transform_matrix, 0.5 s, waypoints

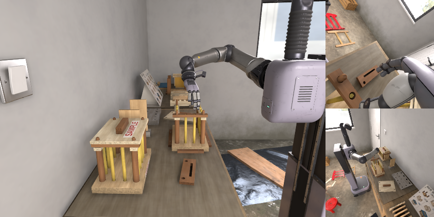R 373 -142 232, -1 2 -100, -14 99 2, 62, tips 12 2 105, 20 77 106, 5 76 106, -8 35 51. Base. Camera 472 759 483, 4 -96 -28, -100 -4 -2
matrix: -0.991 -0.136 -0.008 0.373 -0.136 0.991 0.018 -0.142 0.005 0.019 -1.000 0.232; gripper: 0.062; thumb: 0.012 0.002 0.105; index: 0.020 0.077 0.106; middle: 0.005 0.076 0.106; ring: -0.008 0.035 0.051
base: 0.000 0.000 0.000

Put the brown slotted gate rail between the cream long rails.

matrix: -0.707 -0.707 -0.009 0.393 -0.707 0.707 0.004 -0.045 0.003 0.009 -1.000 0.159; gripper: 0.066; thumb: 0.012 0.000 0.104; index: 0.020 0.078 0.106; middle: 0.005 0.078 0.106; ring: -0.008 0.034 0.056
